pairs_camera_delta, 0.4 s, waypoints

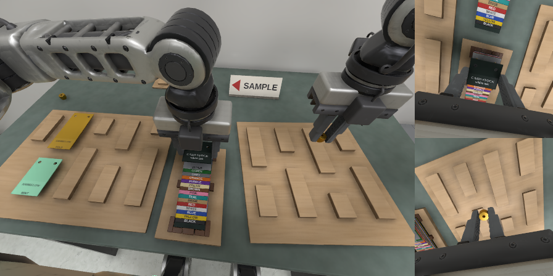R 224 -6 351, 0 62 79, 99 8 -6, 17. L -19 24 361, 1 54 84, 99 8 -6, 57. Base. Head 6 52. Camera 376, 0 -62 -78

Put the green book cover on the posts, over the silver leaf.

R: position x=+0 y=+0 z=+0 grip=-5 | L: position x=+0 y=+3 z=+12 rotation rx=+0.2 ry=+0.0 rz=+0.0 grip=-5 | base forward=+0 left=+0 turn_left=+0.0
